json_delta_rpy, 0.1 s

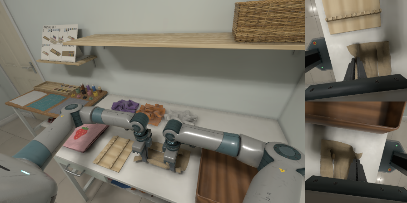R 515 -90 856, 0 0 -100, -100 1 0, 2. L 521 62 855, 1 0 -100, 100 -1 1, 8. Base. Camera 101 -190 1533, 77 33 -54, 36 -93 -7

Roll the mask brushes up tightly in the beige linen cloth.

{"right": {"position": {"x": 8.0, "y": -0.2, "z": 10.0}, "grip": 0.00}, "left": {"position": {"x": 8.8, "y": -0.1, "z": 9.3}}}
